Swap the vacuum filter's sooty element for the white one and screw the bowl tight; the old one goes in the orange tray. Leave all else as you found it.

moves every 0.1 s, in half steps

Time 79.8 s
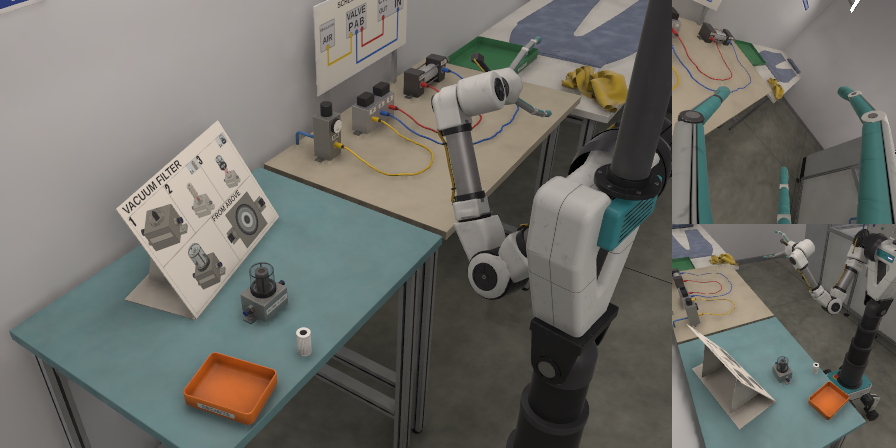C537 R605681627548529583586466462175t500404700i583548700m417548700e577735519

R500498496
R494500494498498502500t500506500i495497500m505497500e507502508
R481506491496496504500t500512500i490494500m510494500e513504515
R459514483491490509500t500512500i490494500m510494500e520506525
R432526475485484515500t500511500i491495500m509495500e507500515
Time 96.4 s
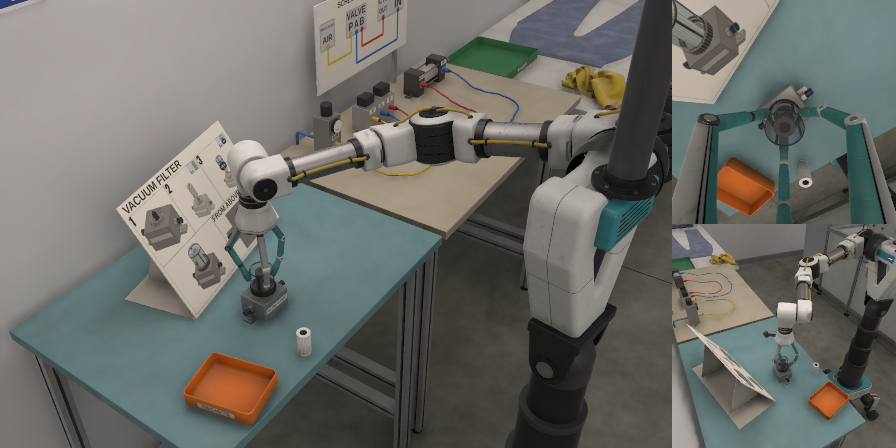C537 R455754541500600500598500481047t500469699i528516699m476513699e547674551

Rt500499500i501501500m498501500
Rt500499500i502501500m499501500
Rt500496500i504502500m495504500
Rt500495500i503501500m494504500
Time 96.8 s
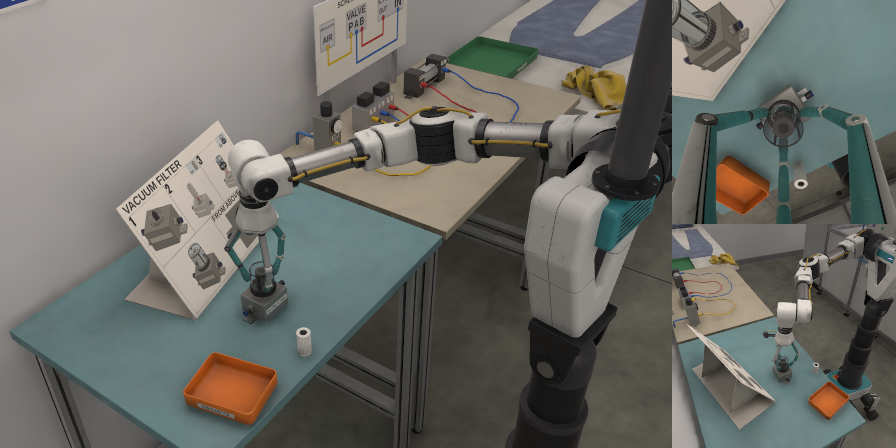C537 R455755541500600500599500483053t500466699i530518699m473515699e547674551

Ri502501500
R502498496500508500500t500499500
R502498496500546500500m499501500
R502498496500590500500
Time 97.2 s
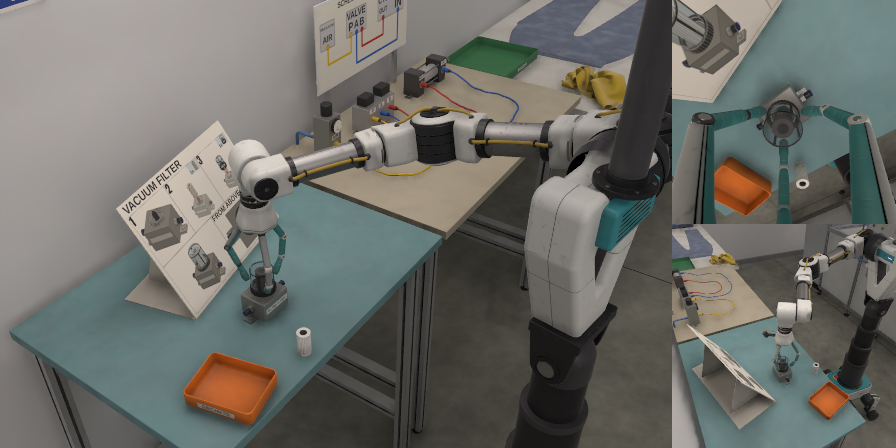C537 R455755542500600500597500477061t500463699i532518699m468518699e547674551

R500498498500624500500
R500498498500638500500e497506492
R500498498500642500500
R502496496500642500500
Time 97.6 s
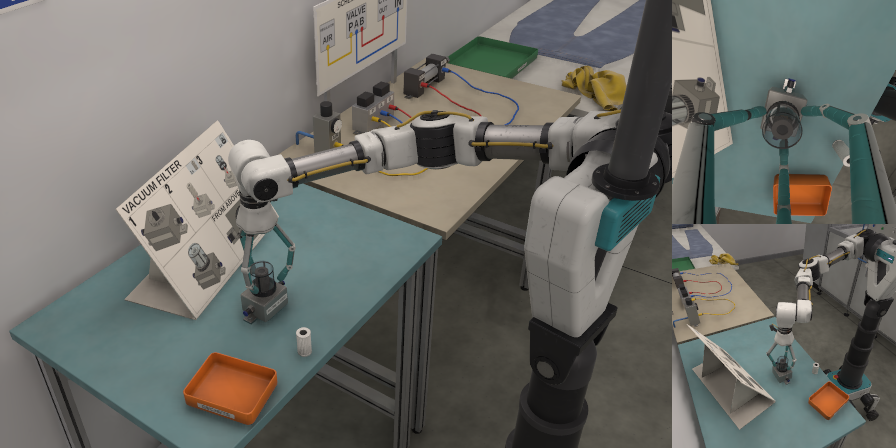C537 R455755542500600500554500416061t500463699i532518699m468518699e547676550

R502496496500642500500
R502498496500642500500
R500500496500642500500
R500498498500642500500e497514488
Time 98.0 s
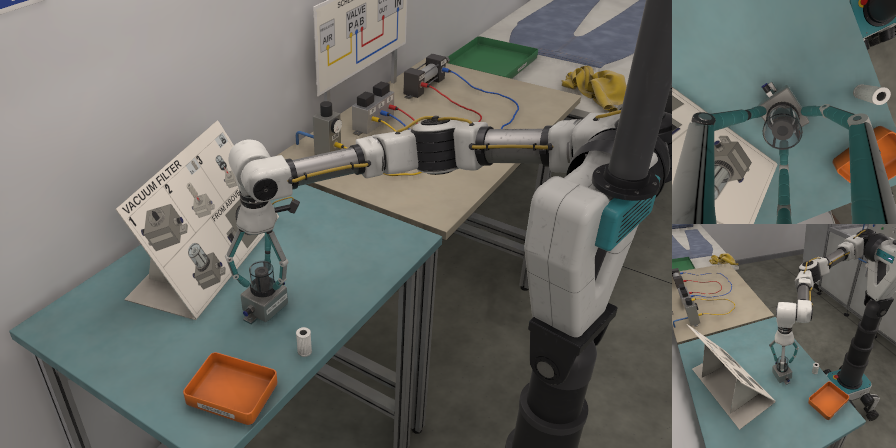C537 R455755542500600500474500403061t500463699i532518699m468518699e547679549

R500498498500642500500
R502498498500642500500
R502498496500642500500
R502498496500642500500e497514486
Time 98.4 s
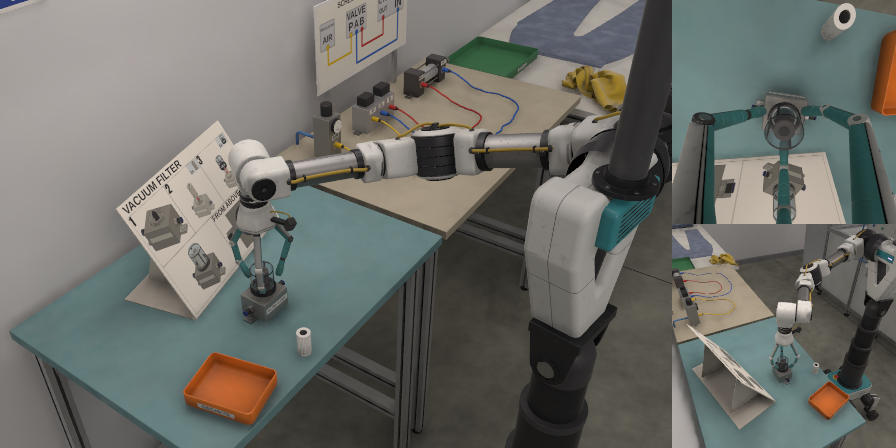C537 R455755542500600500416500446061t500463699i532518699m468518699e547682547

R500498496500642500500
R500498498500642500500
R502498498500642500500
R502498496500642502500
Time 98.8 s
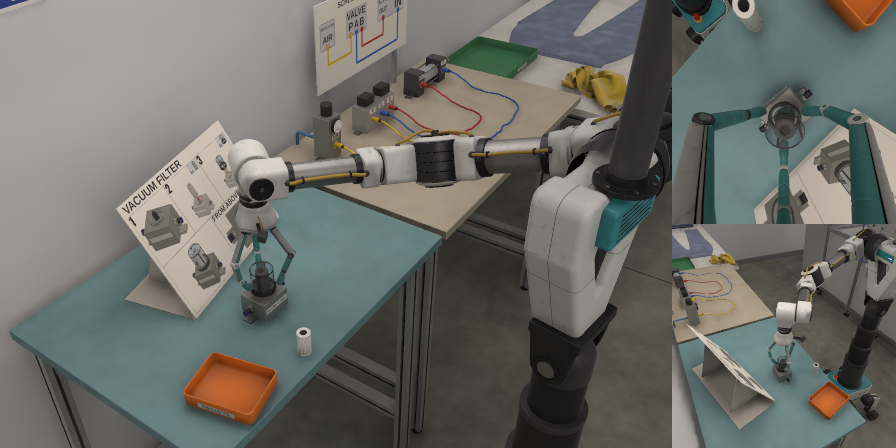C537 R455755542500600500407500536061t500463699i532518699m468518699e547685545

R502498498500642502500e499520486
R500498496500642500500
R500498498500642500500
R502498496500642500500
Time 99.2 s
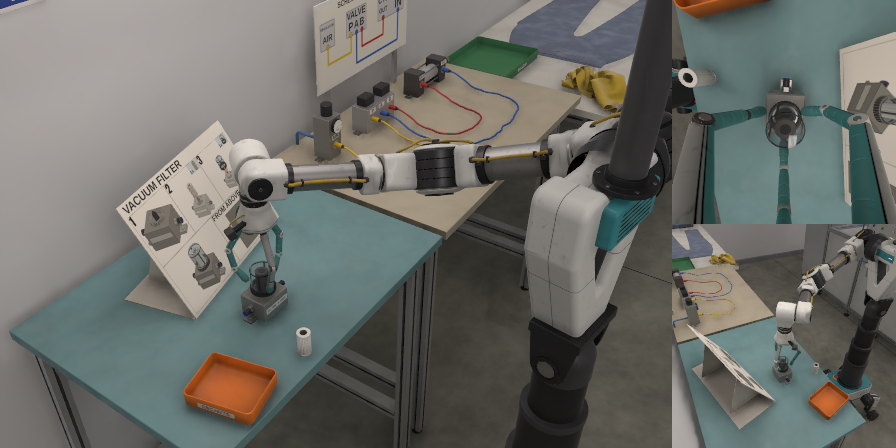C537 R455754542500600500465500594061t500463699i532518699m468518699e547689542

R502498496500642500500e496518476
R502498498500642500500t500502500i498499500m502499500
R500498498500642500500t500504500i496498500m504498500
R500498498502634500500
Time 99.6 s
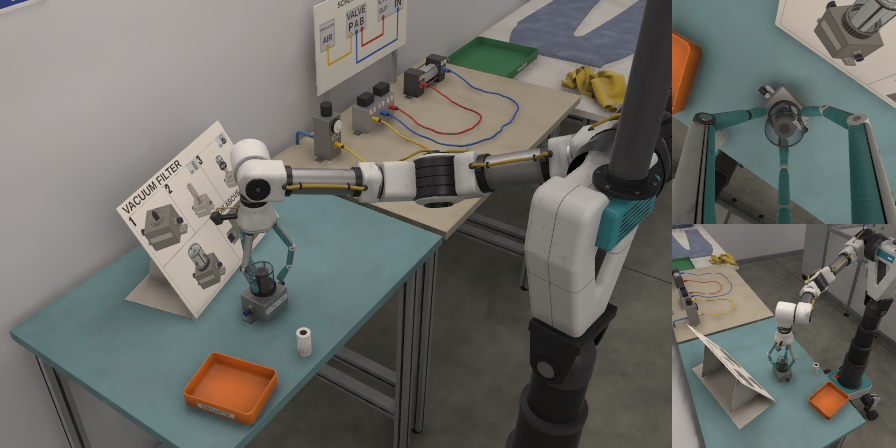C537 R455754542500600499546501589057t500465699i530517699m470517699e547693538

R502498496502594500500t500504500i496498500m504498500
R502498498502550500500t500504500i496498500m504498500
Rt500504500i501500500m504498500
Rt500499500m504498500
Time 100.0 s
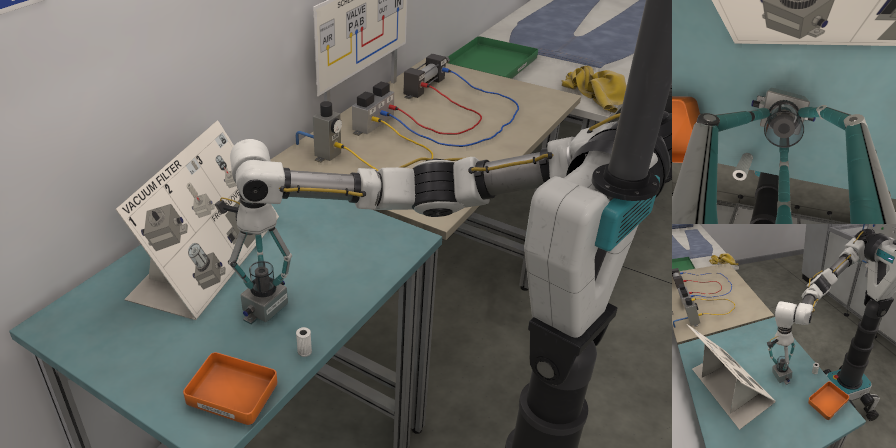C537 R455754542500600500578500562049t500469699i528516699m474515699e546694535

Rm499500500
R502498498500492500500t500510498i486493497m511493497e498492506
R502498498500454500500t500521495i473485492m524486492e499486514
R502498498500410500500t500528491i465480487m534480486
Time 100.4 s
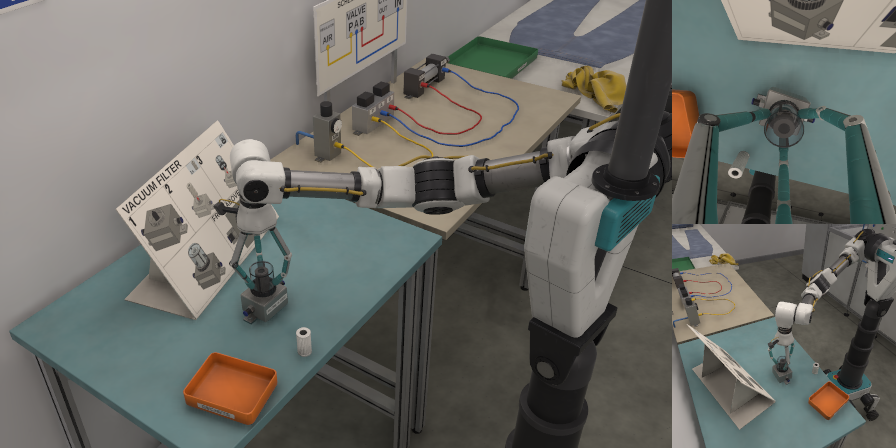C537 R455755542500600500569500572045t500470699i526516699m476513699e546694536

R502498496500376500500i467479487
R502496496500362500500t500526492i467478487m534482486
R502496496500360500500e500474526
R502496496500358500500i467477487
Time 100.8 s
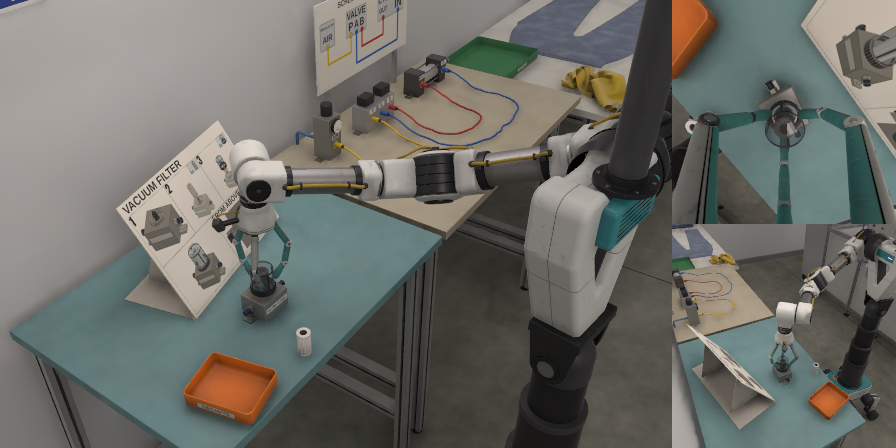C537 R455755542500600501507499600044t500472698i526517699m477514699e547691540

R502496496500358500500
R502496496500358500500
R500498496500358500500
R502498494500360498500e497472514
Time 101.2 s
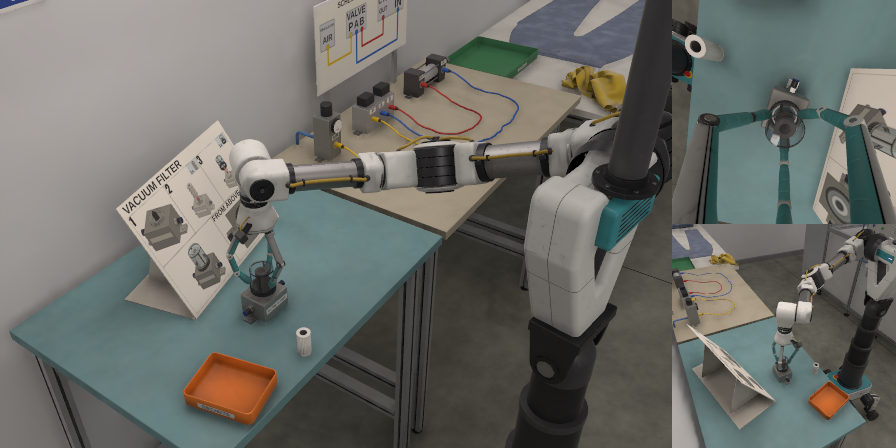C537 R455754542499600501424499565044t500472698i525517699m476514699e547688544

R502496494500360498500
R502496494500358498500t500524493i468476486m534481486
R502496494500358498500
R503498492500358500500
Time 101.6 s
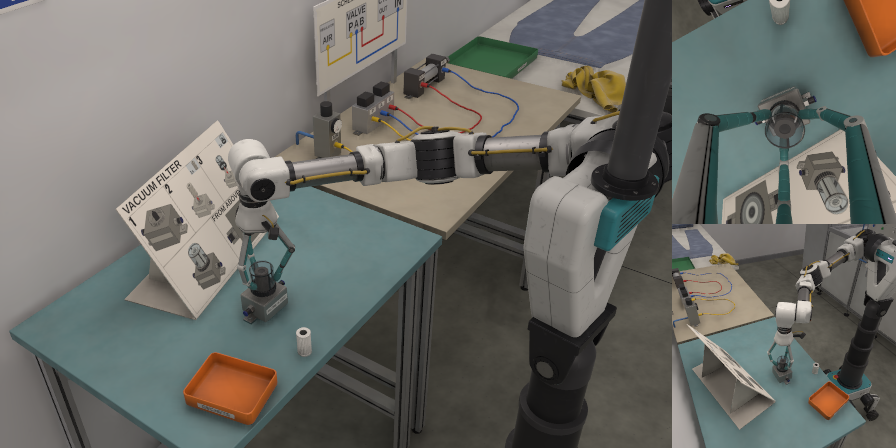C537 R454754542500600501401500488044t500472698i525517699m476514699e547684547

R503498492500358500500
R504496494500358498500i469475487m535483486e496476504
R504496494500358498500
R506496494500360498500
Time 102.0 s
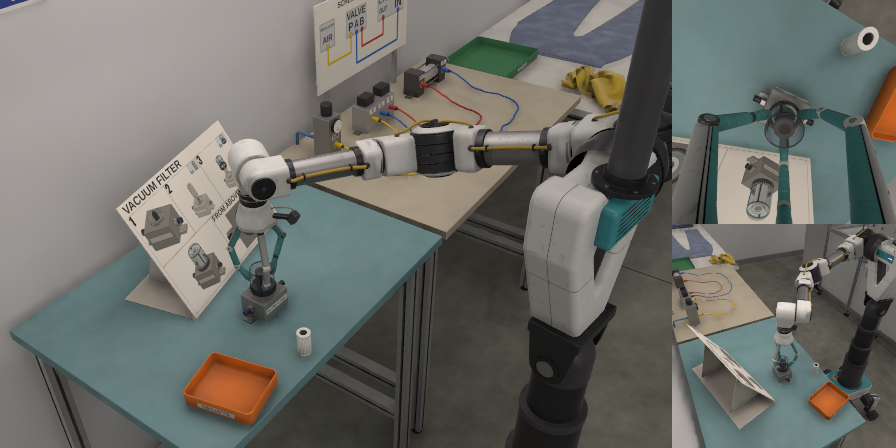C537 R454754542499600500443500418044t500471698i525516699m476514699e547680548

R506498494500360498500
R506498494502358500500
R506498494502358500500e494480502
R506498496502358500500
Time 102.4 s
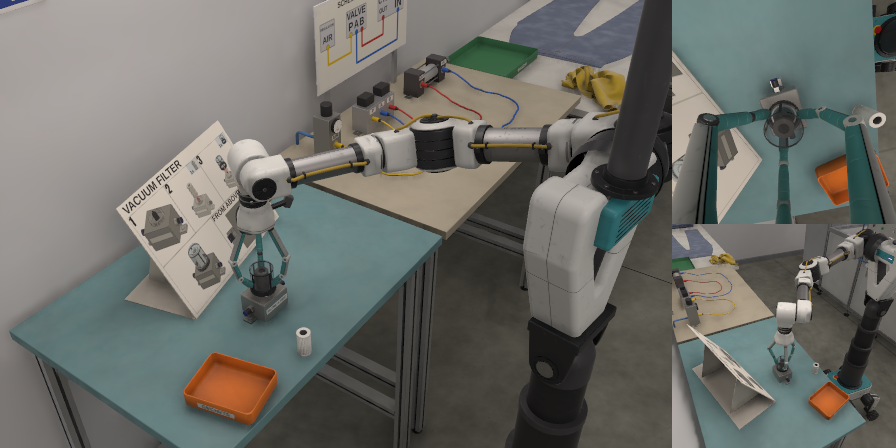C537 R454754542499600500522500402044t500470698i525515698m476513699e547678549

R506498498502360498500
R506498498500360498500
R506498498500358500500
R506498500500366500500t500520495i477482492m527489491
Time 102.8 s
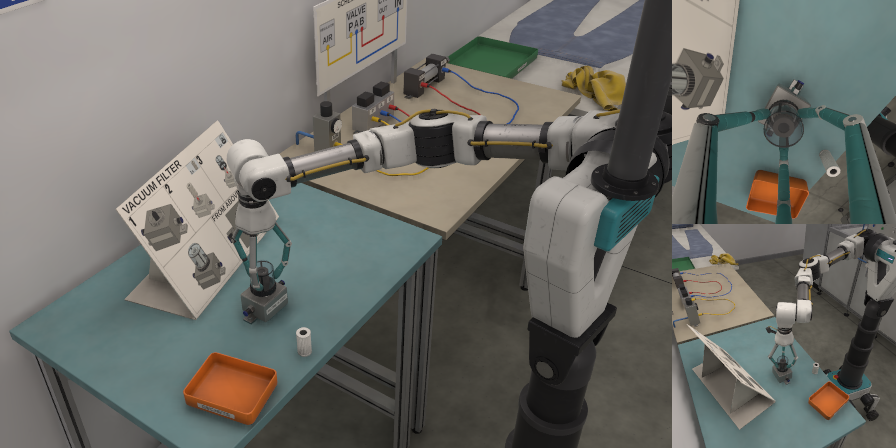C537 R454754541500600500587500450044t500470698i526514699m477513698e547675550

R504498500502400500500t500507499i491494498m509496498
R504498500502442500500t500499500i500501500m499500500e496490498
Ri500501500m498501500
Rt500499500i501501500m498501500
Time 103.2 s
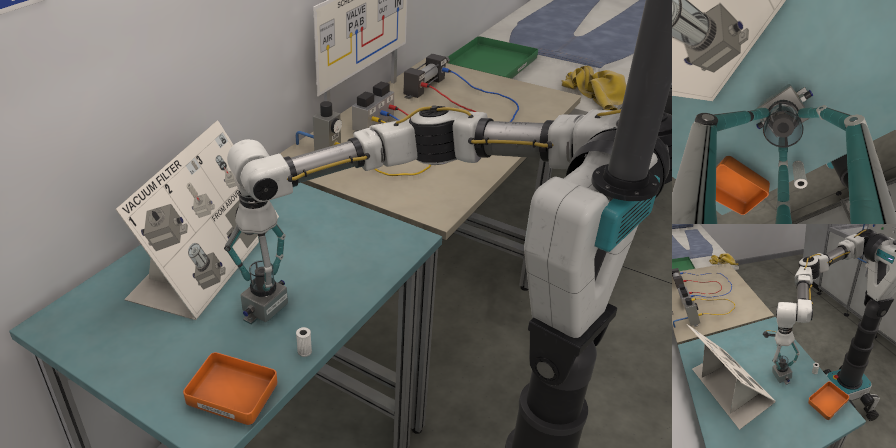C537 R455754541500600501599500483049t500467699i527516699m474513699e547674551

Rt500499500i502501500m499502500
Rt500497500i503502500m498502500
hold
R500498498500508500500i502501500m498501500
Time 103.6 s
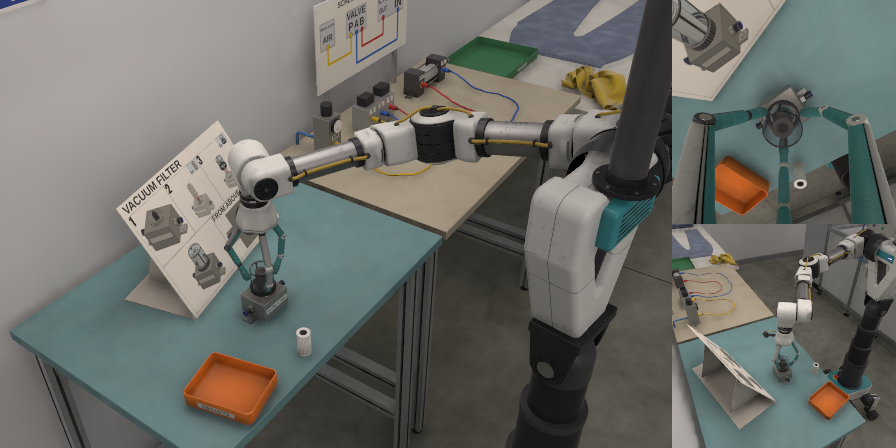C537 R455754542500600501599500483055t500464699i529518699m472516699e547674551

R500496498500546500500i502501500m496502500
R500496496500592500500m496502500
R502498496500626500500t500499501m497502501
R502500496500638500500
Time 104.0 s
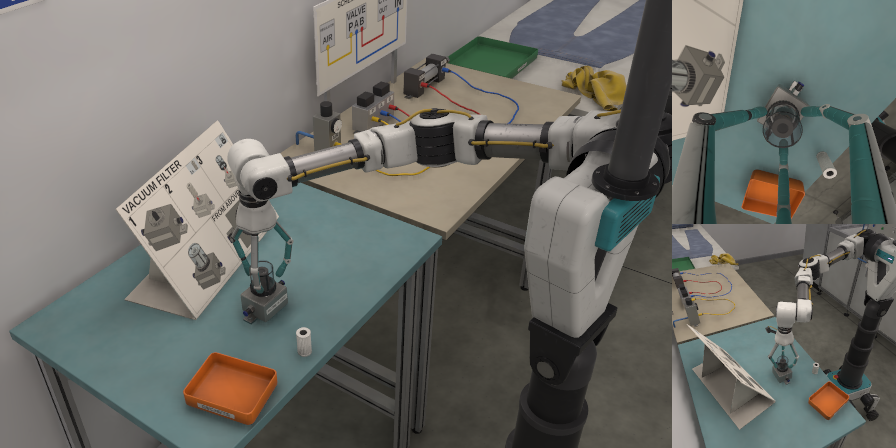C537 R455754542500600500577500437060t500463699i531518699m468518699e547675550

R502500498500640500500i501500501e499512492
R502498498500642500500
R500496498500642500500
R500498496500642500500
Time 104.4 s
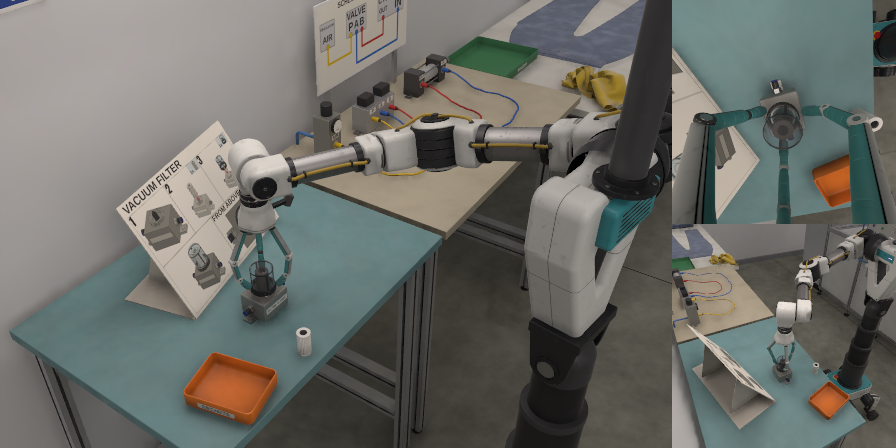C537 R455754542500600500505500400061t500463699i532519700m468518700e547677549

R500498496500642500500e499512490
R502498496500642500500
R502498496500642500500
R502498498500642500500
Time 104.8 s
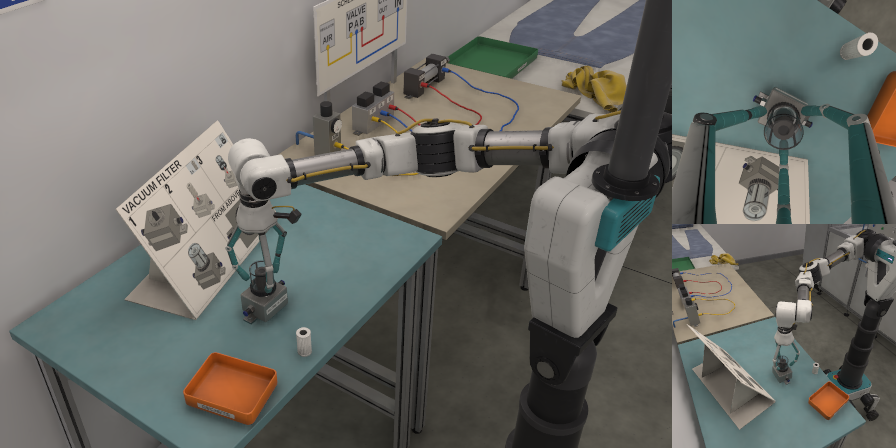C537 R455754542500600500429500430061t500463699i532519700m468518700e547680548

R502498496500642500500e497516488
R500498498500642500500
R500498498500642500500
R502500498500642500500
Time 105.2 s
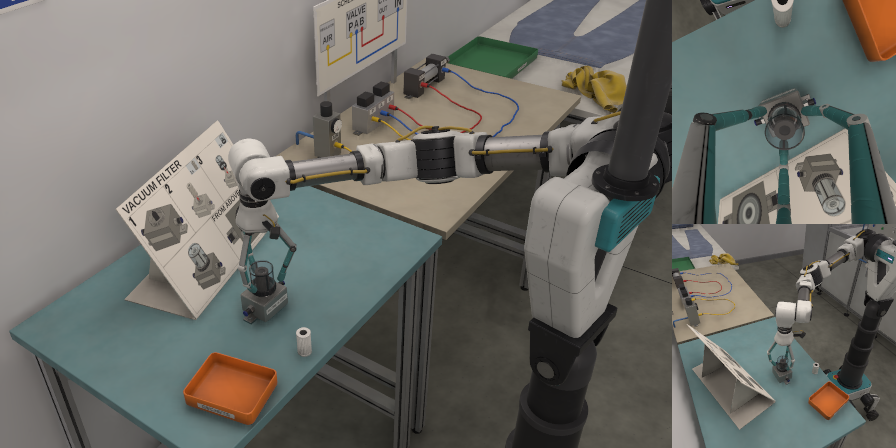C537 R455754542500600500400500506061t500463699i532519700m468518700e547683547

R502498496500642500500e497516484
R502498496500642500500
R500496496500642500500
R500498496500642500500
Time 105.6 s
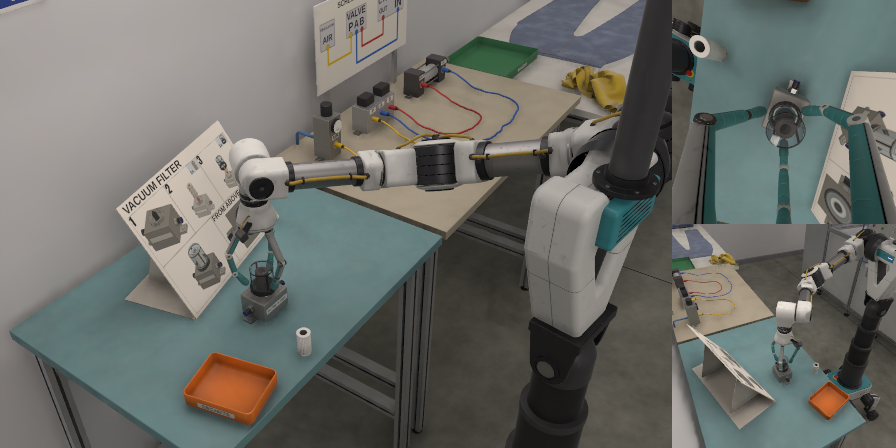C537 R455754542500600500437500578061t500463699i532519700m468518700e547687544

R500500496500642500500
R502498498502642500500e496516480
R502498498502642500500
R502496498502642500500t500503500i497498500m503499500
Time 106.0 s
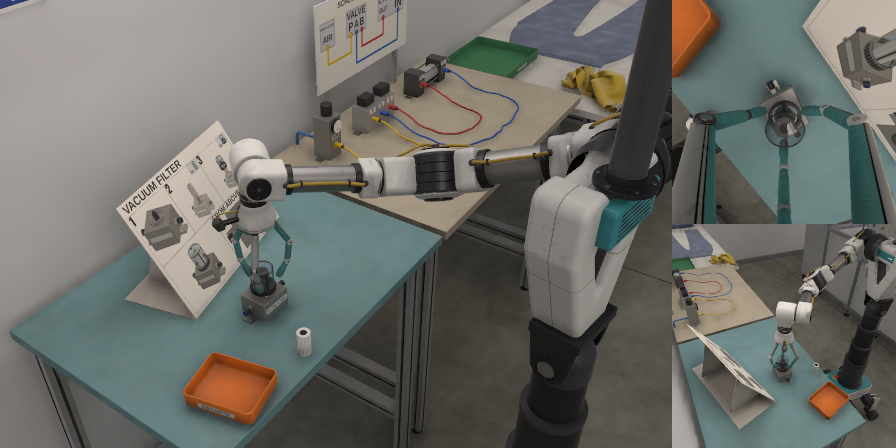C537 R455754542500600500506500600061t500463699i532519700m468518700e547690541

R502498498500642500500t500505500i495497500m505498500
R502500496500634500500t500505500m505497500
R502498496500594500500t500505500i495497500m505497500
R502500496502550500500t500505500i499499500m505497500
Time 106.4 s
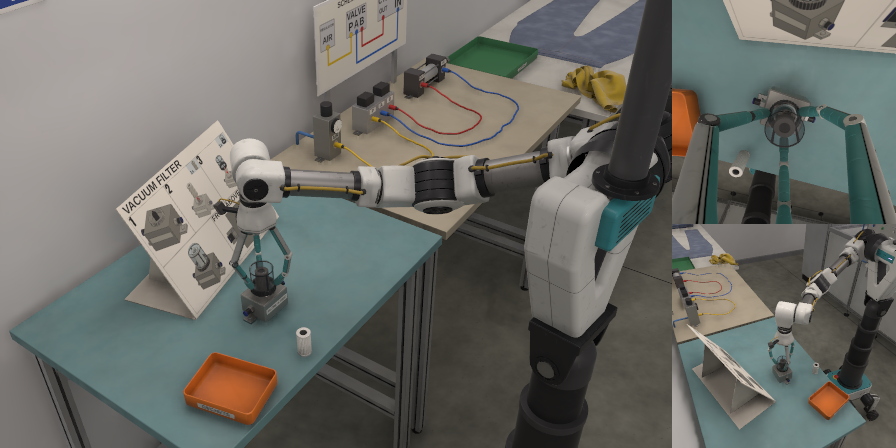C537 R455754541500600500576500565049t500469700i529515700m474515700e546694536

Rt500501500m505497500
R502498498t500502499i496499499m502499499
R502498498500500500500t500512497i483492496m514492496e498492506
Rt500523493i470485490m526485490
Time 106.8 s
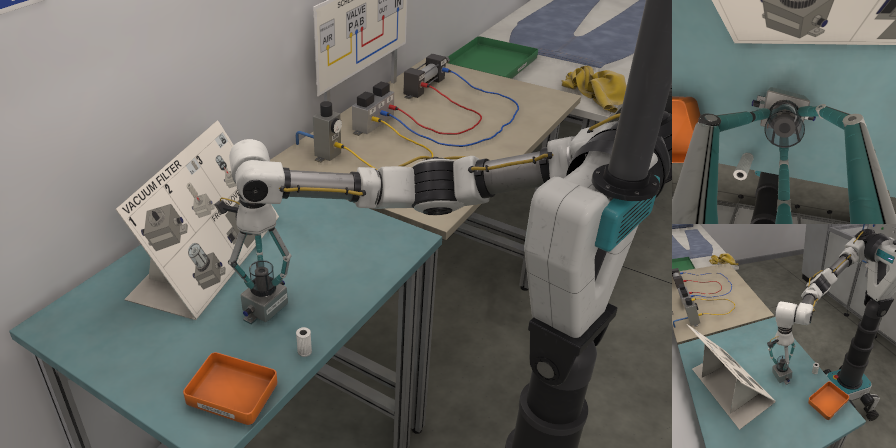C537 R455754541500600500578500562046t500470699i528514700m476514699e546694536

Rt500529491i462480485m535480486
hold
R502496500500494500500m534480486
R502496500500458500500
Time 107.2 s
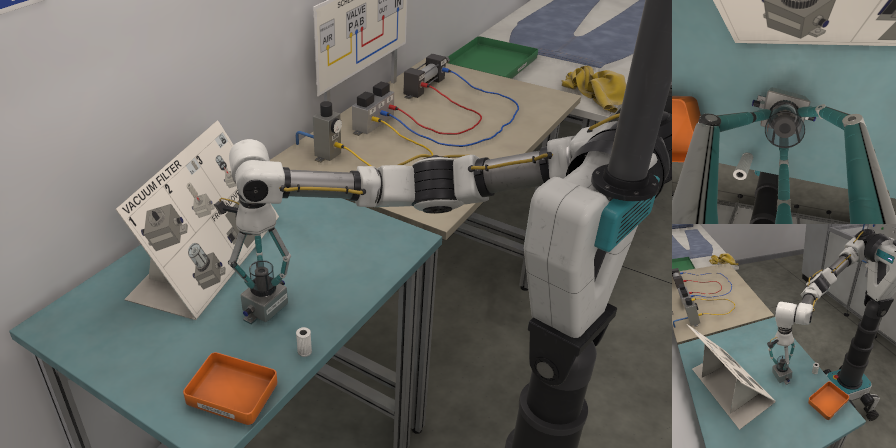C537 R455754541500600500578500563045t500472698i527514699m476513699e546693536

R502496500500418500500m534481486
R502494498500386500500
R502494498500374500500
R502494498500372500500e502474524
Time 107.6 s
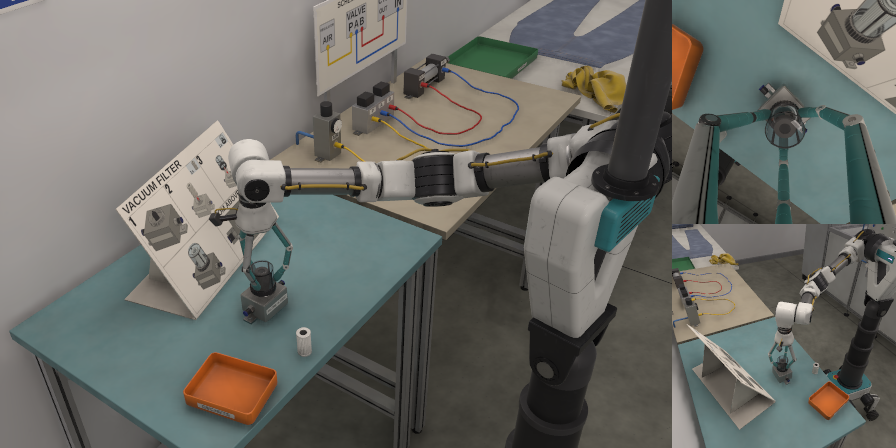C537 R455754542500600500533500594045t500472698i527515699m476513699e546692539

R502492498500372502500i464479486m536482486
R502492498500372502500
R502492498500372500500
R502492496500370500500
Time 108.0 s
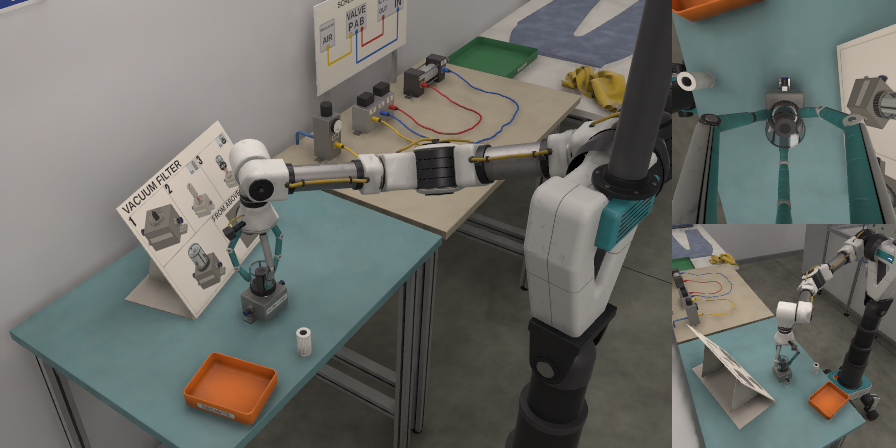C537 R455754542500600501451499587045t500472698i527515699m476514699e547688543

R502492496500370500500
R502490496500370500500e497472516
R502490494500372500500t500526492i464477485m536481485e495470514
R502490494500372498500
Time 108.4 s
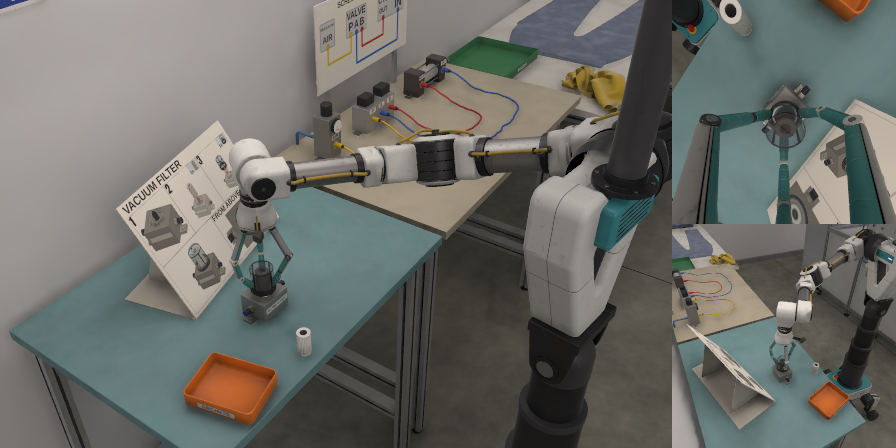C537 R455754542499600501404499529045t500473698i527515699m476514700e548685546

R502490494500372498500
R502488494500372500500
R502488494500378500500
R504488494500412500500i465477486m537482485
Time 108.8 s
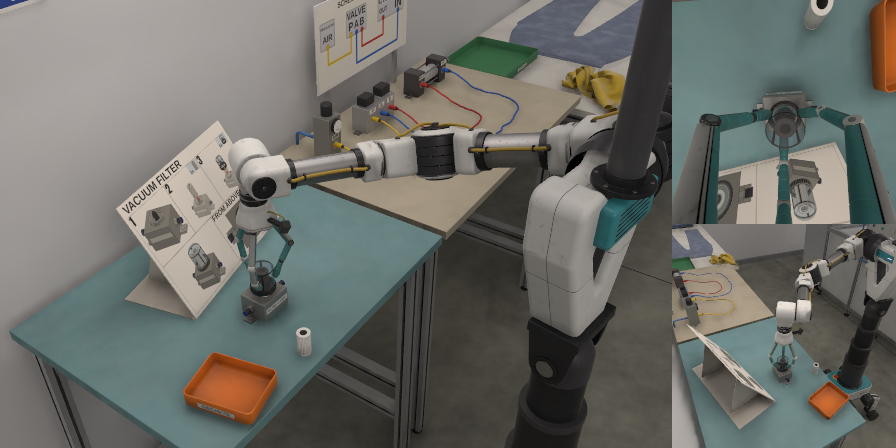C537 R455754542499600500410500457045t500472698i527515699m476514699e548682548

hold
hold
R500500498t500525492i463480485
hold
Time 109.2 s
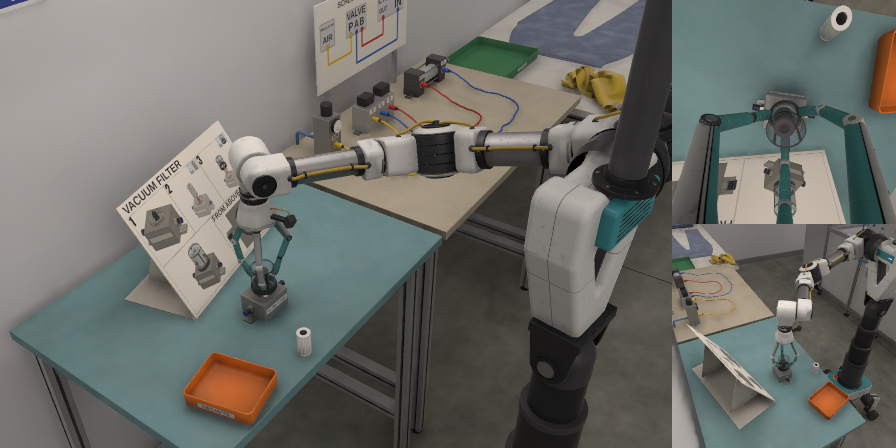C537 R455753542500600500416500446045t500473698i529514700m478515699e548681548

hold
hold
R502484500t500525493i462480485m534479485
R502466502
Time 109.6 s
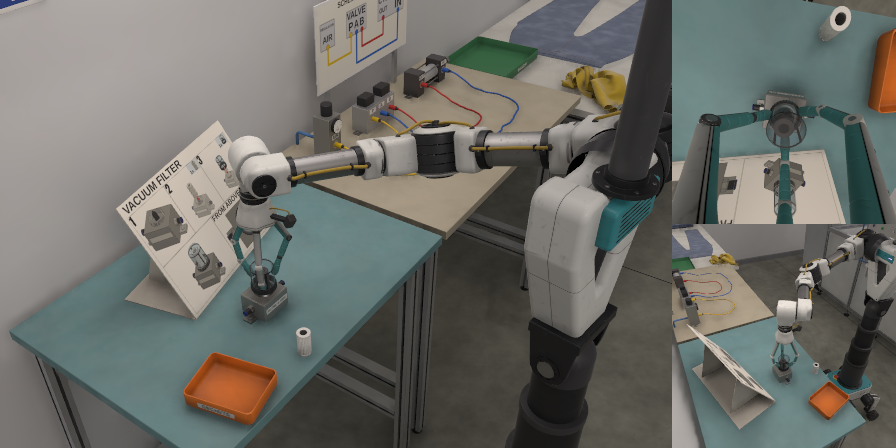C537 R455752542500600500415500447045t500473698i528514700m477515699e547681548

R502434502e495464510
R506414502
R519416507
R539440517
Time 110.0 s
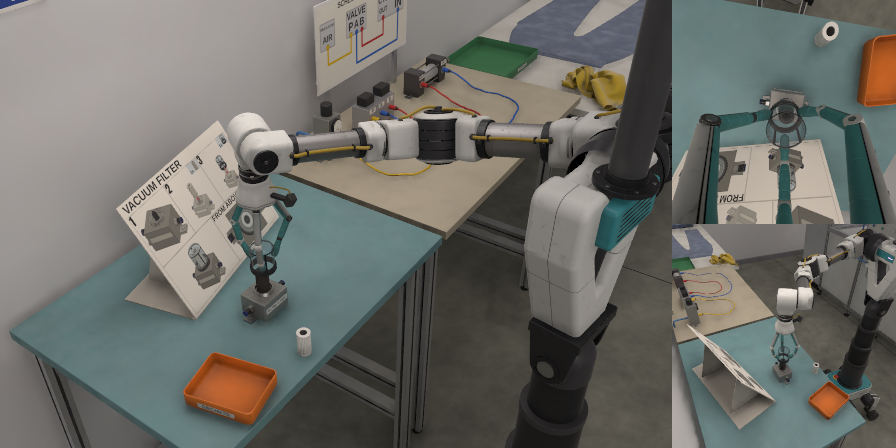C537 R456739543499600501415500447044t500473698i528515700m477515699e548675552

R567486531498500498500
R588524543
R602552550
R606562552i462481485m535480485e598552576
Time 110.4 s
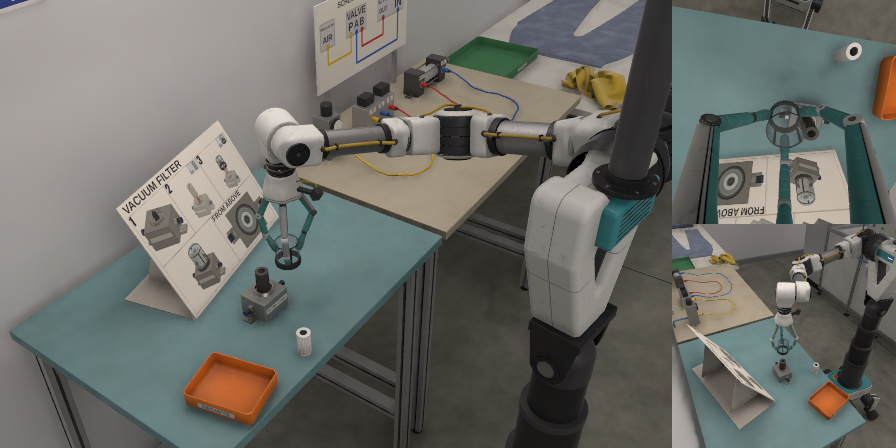C537 R471743550500600500415500447044t500473698i528515700m477515699e559680564

R604570548498500500500e602548570
R596576545e595546557
R575582534498500498500
R550586522
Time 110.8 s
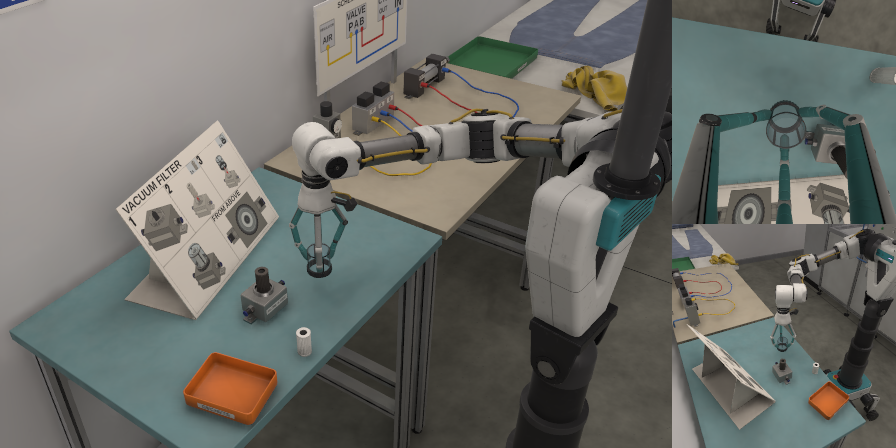C537 R486756558499600499415499447044t500473698i528515700m477515699e576689575

R527578510
R510564501
R504546498
R502532496
